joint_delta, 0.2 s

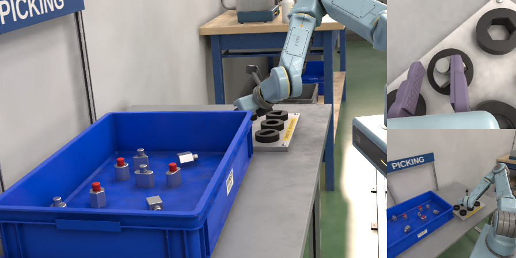R joints 77 70 57 139 59 -104 164, 439 -293 66, 53 -65 -54, -78 -63 0, 35. Torso joints 518. Base. Camera 652 1331 542, -4 -95 -30, -99 7 -8

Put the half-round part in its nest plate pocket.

R500500500500500500500501 B500500500
